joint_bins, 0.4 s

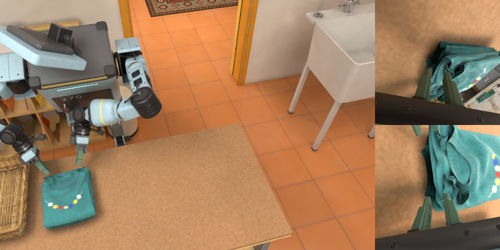R joints 99 71 -83 143 -124 57 -29, 411 -192 870, 43 40 -81, 84 17 52, 22. L joints 130 7 -112 129 -137 74 50, 394 -56 871, 56 -31 -77, 83 17 53, 22. Torso joints 373. Base. Camera 1325 190 2048, -64 17 -75, 25 97 0

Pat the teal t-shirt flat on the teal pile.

135 126 130 127 155 141 123 65 130 132 134 127 150 114 121 65 128 128 128 128
